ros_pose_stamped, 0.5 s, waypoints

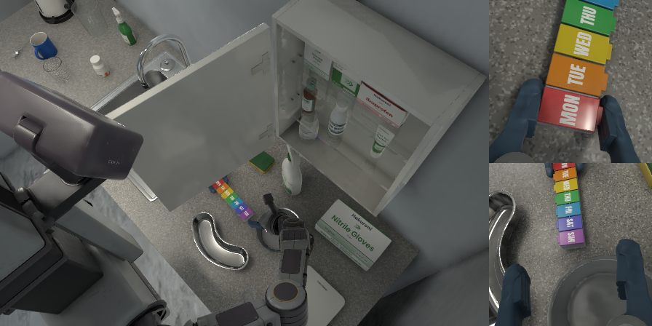R 430 -56 148, -5 73 -69, 100 7 0, 72. L 418 170 19, -1 -68 -73, -100 2 0, 44. Base. Camera 222 -367 1303, 23 37 -90, 74 -67 -9
right_pose: {position: {x: 0.4302, y: -0.0561, z: 0.1480}, orientation: {x: -0.625, y: -0.672, z: -0.271, w: 0.289}}
right_gripper: {position: 0.0720}
left_pose: {position: {x: 0.4184, y: 0.1703, z: 0.0187}, orientation: {x: 0.652, y: -0.664, z: 0.256, w: 0.261}}
left_gripper: {position: 0.0440}
base: {forward: 0.0000, left: 0.0000, turn_left: 0.000}

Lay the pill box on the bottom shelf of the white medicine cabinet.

right_pose: {position: {x: 0.4304, y: -0.0563, z: 0.1481}, orientation: {x: -0.625, y: -0.672, z: -0.271, w: 0.289}}
left_pose: {position: {x: 0.4191, y: 0.1696, z: 0.0517}, orientation: {x: 0.652, y: -0.664, z: 0.256, w: 0.262}}
left_gripper: {position: 0.0341}
base: {forward: 0.0002, left: 0.0000, turn_left: 0.000}
